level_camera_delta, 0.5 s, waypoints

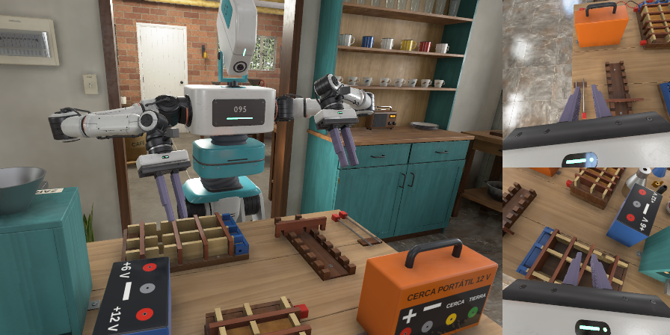R -177 365 709, 32 83 -45, -81 0 -58, 23. L 304 255 875, 24 82 -52, -91 0 -42, 27. Base. Camera 486, 1 31 95, 100 -4 0

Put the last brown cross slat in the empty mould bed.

R665501558501433501500 L500500500 B500500500
